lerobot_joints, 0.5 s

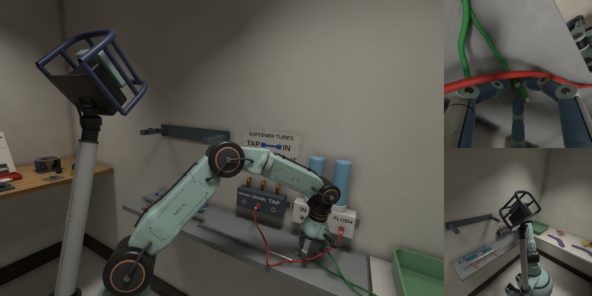R joints 47 27 78 18 68 -164, 414 -380 34, 8 10 -99, -34 94 6, 30, tips 0 -22 147, 20 12 146, -20 12 147. Torso joints 74. Base. Camera -346 -463 542, 84 51 -19, 52 -85 4
{"j1.pos": 47.5, "j2.pos": 27.2, "j3.pos": 78.2, "j4.pos": 18.1, "j5.pos": 67.5, "j6.pos": -163.7, "grip.pos": 21, "thumb_x.pos": 0.0, "thumb_y.pos": -22.4, "thumb_z.pos": 146.7, "index_x.pos": 19.8, "index_y.pos": 11.8, "index_z.pos": 146.5, "middle_x.pos": -20.2, "middle_y.pos": 11.9, "middle_z.pos": 146.6, "t1.pos": 73.9, "forward.pos": 0.0, "left.pos": 0.0, "turn_left.pos": 0.0}

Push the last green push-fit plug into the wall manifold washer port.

{"j1.pos": 48.0, "j2.pos": 26.7, "j3.pos": 80.5, "j4.pos": 19.7, "j5.pos": 63.2, "j6.pos": -162.9, "grip.pos": 21, "thumb_x.pos": 0.0, "thumb_y.pos": -23.4, "thumb_z.pos": 146.3, "index_x.pos": 19.8, "index_y.pos": 11.3, "index_z.pos": 146.5, "middle_x.pos": -20.3, "middle_y.pos": 12.4, "middle_z.pos": 146.9, "t1.pos": 73.9, "forward.pos": -0.2, "left.pos": 0.0, "turn_left.pos": 0.0}
